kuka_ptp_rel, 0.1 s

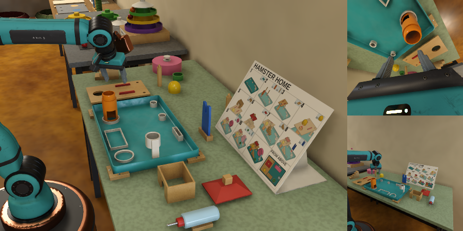R joints 30 -24 117 21 77 -69, 434 -128 188, 32 21 -92, -58 81 -1, 65. Base. Camera -215 -1269 739, 56 68 -48, 77 -64 0

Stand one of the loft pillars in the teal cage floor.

PTP_REL {A1 0.06, A2 1.87, A3 -1.60, A4 -0.64, A5 -1.56, A6 2.60}
GRIP(63.2)
